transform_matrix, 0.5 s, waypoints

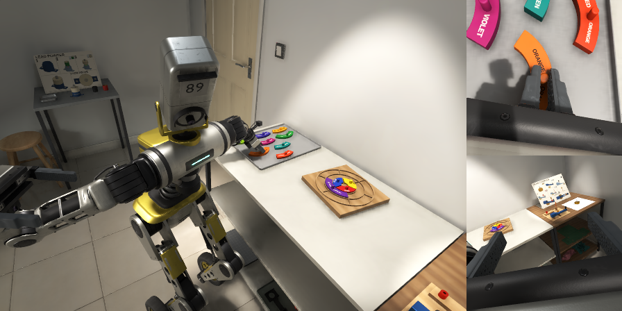R 162 -398 451, 73 68 -7, 68 -73 3, 110. L -28 555 34, 29 58 -77, 89 -45 0, 11. Base. Camera 639 -448 786, -55 63 -55, 74 67 3
right matrix: 0.032 0.681 0.731 0.162 0.069 -0.732 0.678 -0.398 0.997 0.029 -0.070 0.451; gripper: 0.110
left matrix: 0.348 0.893 0.286 -0.028 0.683 -0.451 0.575 0.555 0.643 -0.005 -0.766 0.034; gripper: 0.011
base: 0.000 0.000 0.000

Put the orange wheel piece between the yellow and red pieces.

left matrix: 0.326 0.904 0.275 0.001 0.695 -0.427 0.579 0.582 0.641 0.003 -0.768 0.082; gripper: 0.000
